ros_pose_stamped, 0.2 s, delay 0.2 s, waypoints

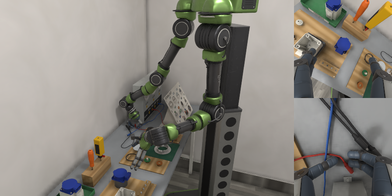R 394 -405 2, -3 -6 -100, 87 -49 0, 20, tips 0 -19 129, 12 18 131, -12 18 130. L 455 242 211, 51 -20 -84, -8 -98 19, 126, tips 0 75 145, 12 -74 147, -12 -74 147. Base. Camera 519 1209 921, -13 -92 -38, -99 14 -2
right_pose: {position: {x: 0.3937, y: -0.4052, z: 0.0022}, orientation: {x: 0.862, y: 0.506, z: -0.030, w: 0.018}}
right_gripper: {position: 0.0205}
right_thumb: {thumb_x: 0.0000, thumb_y: -0.0194, thumb_z: 0.1293}
right_index: {index_x: 0.0115, index_y: 0.0180, index_z: 0.1309}
right_middle: {middle_x: -0.0115, middle_y: 0.0183, middle_z: 0.1304}
left_pose: {position: {x: 0.4546, y: 0.2418, z: 0.2111}, orientation: {x: 0.959, y: -0.011, z: 0.265, w: 0.103}}
left_gripper: {position: 0.1261}
left_thumb: {thumb_x: 0.0000, thumb_y: 0.0752, thumb_z: 0.1454}
left_index: {index_x: 0.0115, index_y: -0.0741, index_z: 0.1465}
left_middle: {middle_x: -0.0115, middle_y: -0.0741, middle_z: 0.1465}
base: {forward: 0.0000, left: 0.0000, turn_left: 0.000}

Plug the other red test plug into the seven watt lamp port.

right_pose: {position: {x: 0.3782, y: -0.4208, z: 0.0319}, orientation: {x: 0.887, y: 0.458, z: -0.047, w: 0.034}}
right_gripper: {position: 0.0223}
right_thumb: {thumb_x: 0.0000, thumb_y: -0.0195, thumb_z: 0.1293}
right_index: {index_x: 0.0115, index_y: 0.0191, index_z: 0.1309}
right_middle: {middle_x: -0.0115, middle_y: 0.0194, middle_z: 0.1304}
left_pose: {position: {x: 0.4543, y: 0.2422, z: 0.2111}, orientation: {x: 0.959, y: -0.011, z: 0.265, w: 0.103}}
base: {forward: 0.0003, left: -0.0002, turn_left: 0.001}
